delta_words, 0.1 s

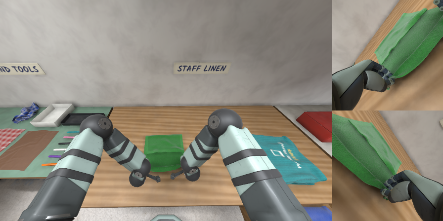R 102 707 282, 2 100 0, -2 0 100, 0, tips 15 36 103, 18 50 105, 4 49 104, -10 46 102. L -114 705 264, 0 100 1, 7 1 -100, 1, tips 14 -36 103, 18 -51 106, 3 -49 104, -11 -45 102. Base. Head 0 42. Camera 1535, 0 67 74, 100 0 0

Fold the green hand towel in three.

R up 12 away 3 cw 1 tipright 1 close 1t502522489i498483493m500495498r499500499 L left 2 up 13 away 4 tipaway 0 close 1t502478488i499517493m500505498r500499500 B500500500
